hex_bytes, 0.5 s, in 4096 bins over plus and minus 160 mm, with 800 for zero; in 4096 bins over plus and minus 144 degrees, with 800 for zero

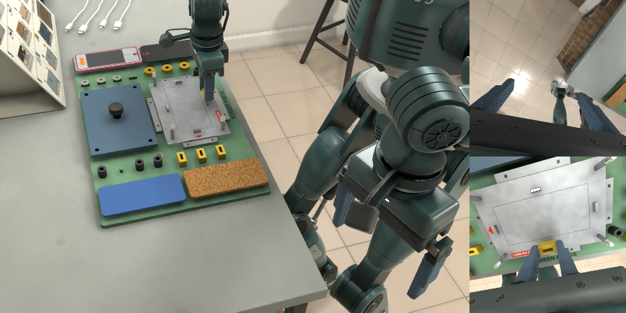R -37 779 1011, 0 100 0, -30 0 95, 29. L 184 523 389, 0 100 0, -58 0 81, 110. Base. Camera 842, 2 70 72, 100 -3 0

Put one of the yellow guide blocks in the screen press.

7EF815883800800800FFF800800800800800800000800800800
